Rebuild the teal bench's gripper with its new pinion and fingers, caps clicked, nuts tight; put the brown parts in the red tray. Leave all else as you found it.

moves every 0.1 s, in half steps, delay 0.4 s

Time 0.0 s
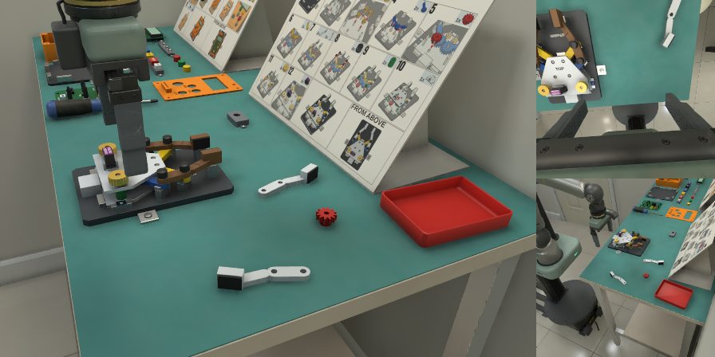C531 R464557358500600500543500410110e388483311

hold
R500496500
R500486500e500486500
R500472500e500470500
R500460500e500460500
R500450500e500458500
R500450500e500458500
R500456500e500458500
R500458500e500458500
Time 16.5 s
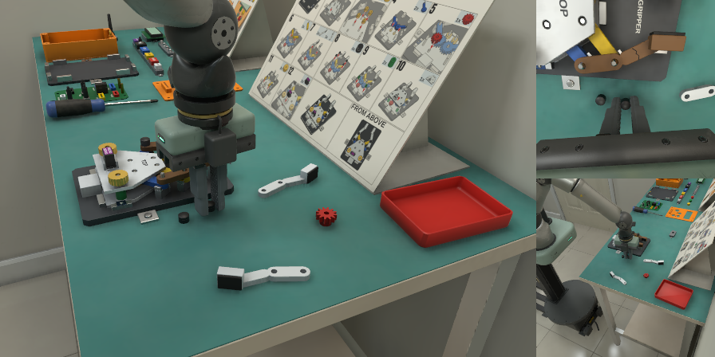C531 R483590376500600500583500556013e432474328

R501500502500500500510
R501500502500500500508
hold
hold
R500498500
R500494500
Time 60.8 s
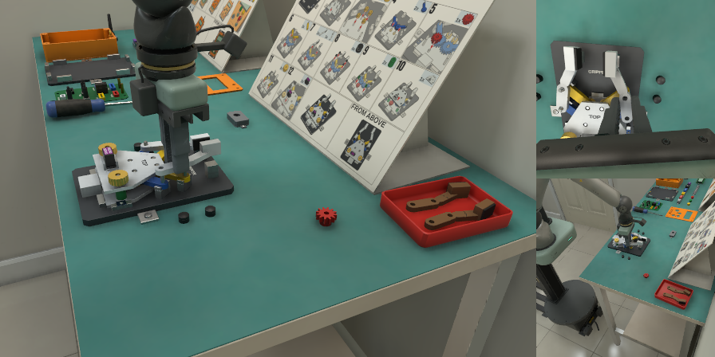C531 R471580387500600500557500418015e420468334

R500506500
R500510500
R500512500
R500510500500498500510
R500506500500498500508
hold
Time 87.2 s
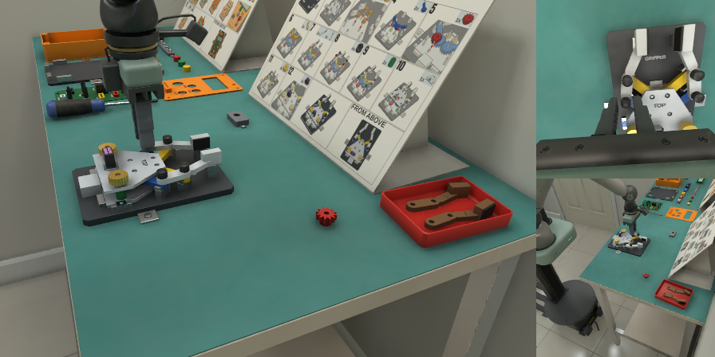C531 R456580407500600500543500410021e414469345

R482496471511410499500
R482498471514408498500e515488447
R483498468515408495500e516490444
R484498470514410493500
R483500473513418494500
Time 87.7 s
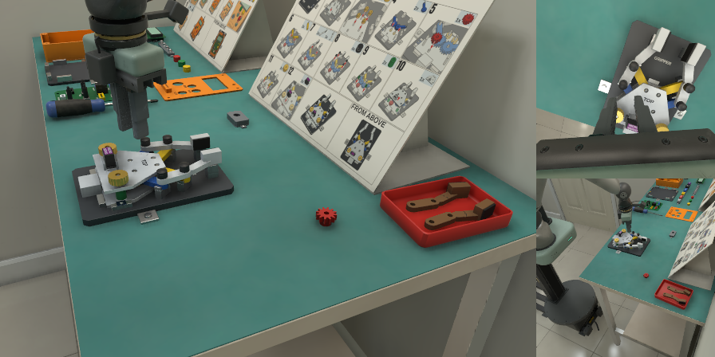C531 R453574401498600506582505443024e414464335

R488502479511438495500
R494500487507460497500
R496500495504480498500
hold
hold
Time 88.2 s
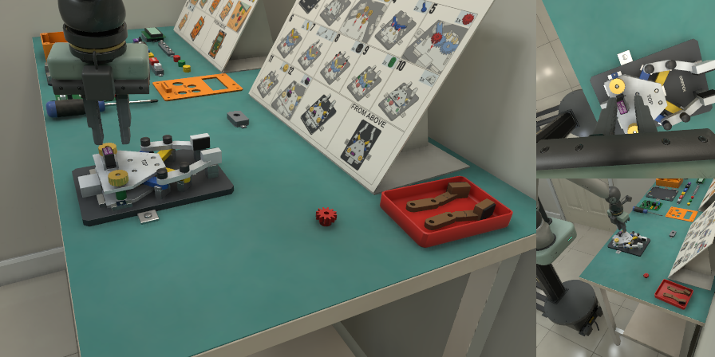C531 R448574393493599515597503525024e417462321

hold
R502506499
R500512500
R500516500
R499518498
R499516498
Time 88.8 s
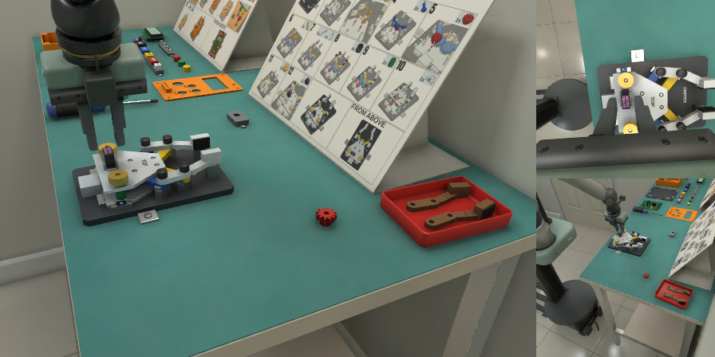C531 R447574392492598517590500543024e418461318

R500510500
R501504502
hold
R500500500
R500500500500500500476
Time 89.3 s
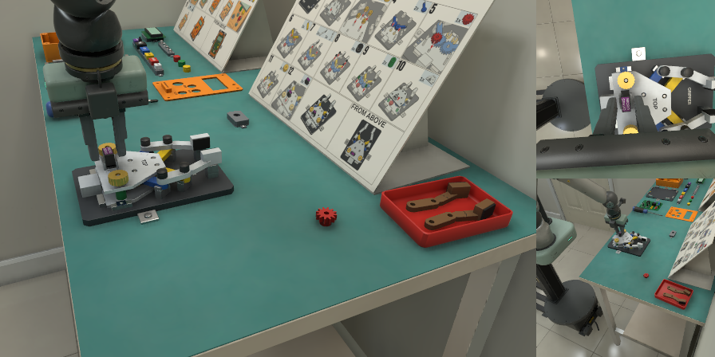C531 R447578391492598517590500543024e420463319

hold
hold
hold
hold
hold
hold
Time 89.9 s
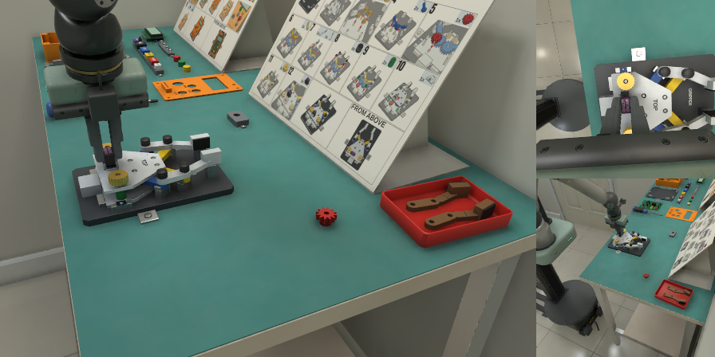C531 R447579392492598517590500543011e420463319

R500498500
hold
R500496500500498500500
R500496500500500500500
R500496500500504500500
R500500500500500500500
hold
hold
R500498500500502500500
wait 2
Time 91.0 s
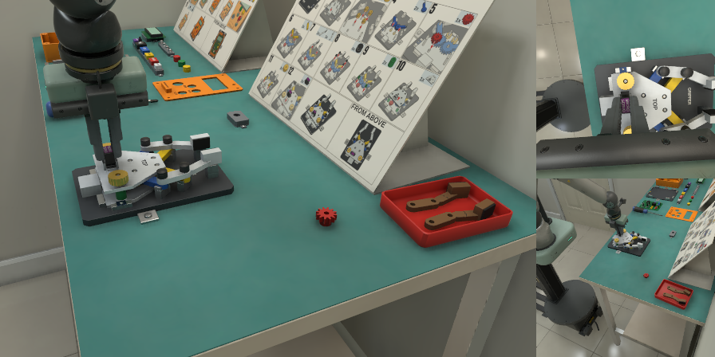C531 R447578392492598517591500542011e420463319

hold
R500496500
R500490500
R500484500
R501478502
R508474512498504501500
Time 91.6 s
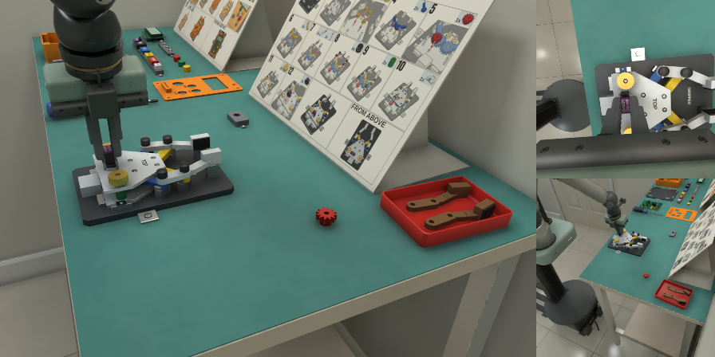C531 R447578392492598517591500542011e420463319

R519476526498514501500
R535484550498526501500
R548492573497538499500
R556498586497544499500
R558500590497546499500
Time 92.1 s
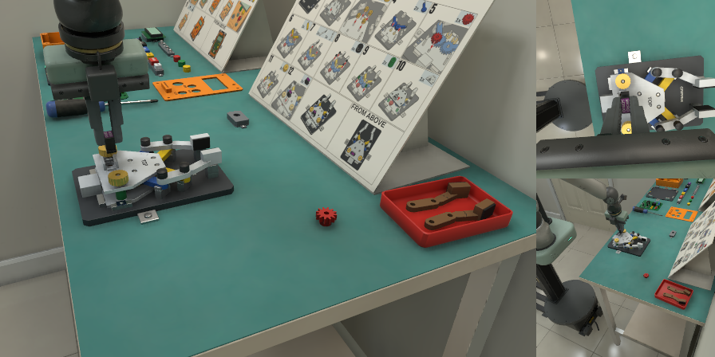C531 R448572393492598517592500539011e418461318

R561500591499548498500
R561502593501548497500
R561504591501548497500
R562508590501548497500
R561512591503548496500
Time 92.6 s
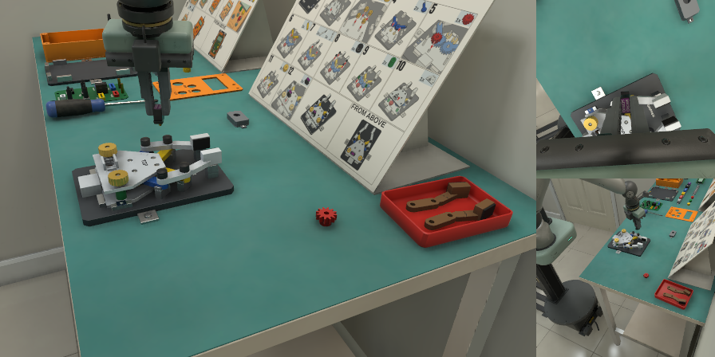C531 R462571414498599516600501502011e424469333

R560514589504548498500
R553516579504542498500
R544520565504534498500
R528518540503520496500
R513514518501510497500
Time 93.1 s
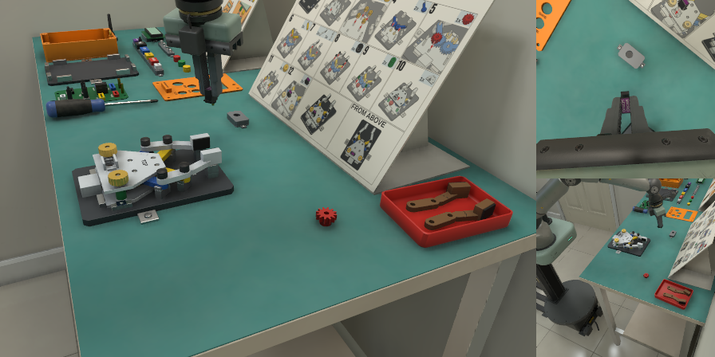C531 R477572437506599515592500462011e428486354

R505506506
R503504501
hold
hold
R498508501
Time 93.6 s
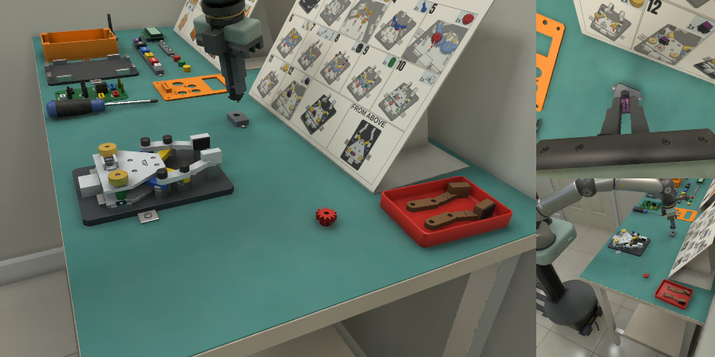C531 R487577451512598515579500439011e430505368

R496516500
R495524498
R497526499
R499524498501500502500
R500518500
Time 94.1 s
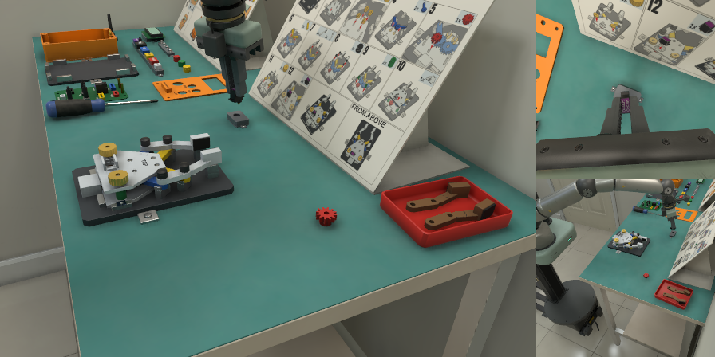C531 R487578451512598515579500439011e430506368

R500512500
R498508501
hold
R500502500
hold
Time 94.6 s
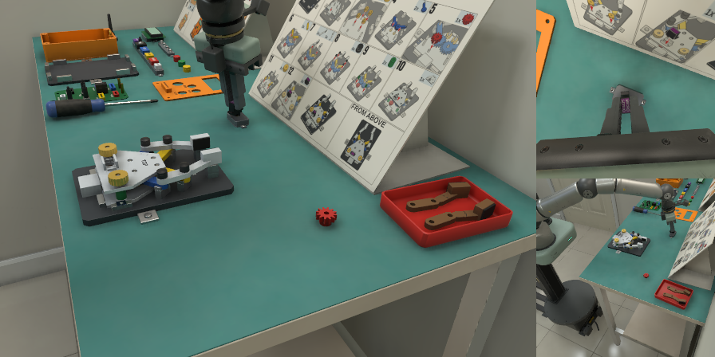C531 R487584451511598515579500439011e431507368

hold
R500500500500500500513
hold
hold
hold
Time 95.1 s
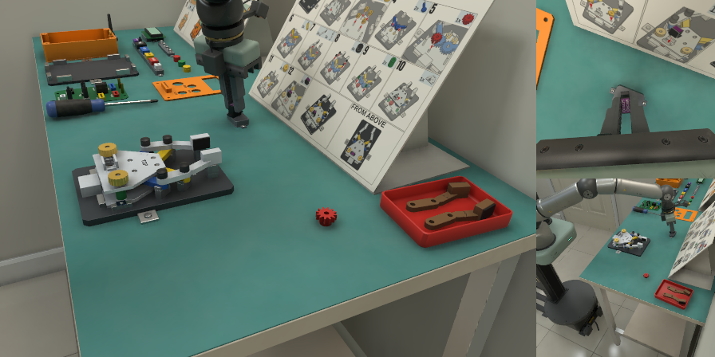C531 R486585451511598515579500439011e431507369

R500498500
R500494500
R499488498
R497480493501508502500
R493472486502522504507
R485474469503544507500
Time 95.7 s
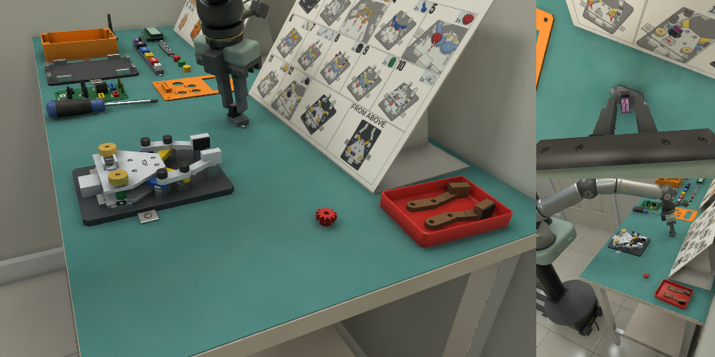C531 R486585451511598515579500439024e431507369

R478484453503564512500
R475488443504576514500
R474490439504582514500
R472492436504586514500
R472492436504588514500
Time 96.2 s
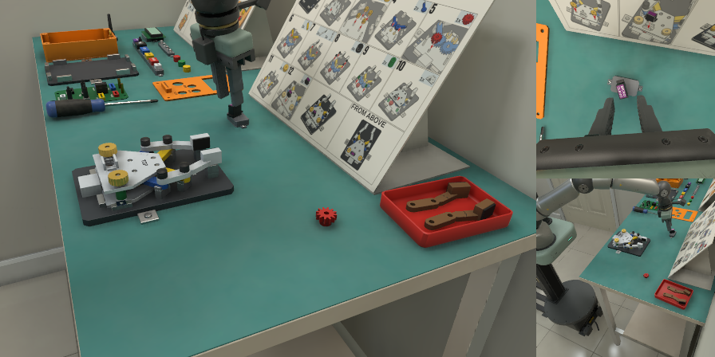C531 R484579446511598514562505421031e429500366

R471494439502586514500
R471496439502586513500
R471498439501586511500
R471498439501586511500
R472498436501588511500
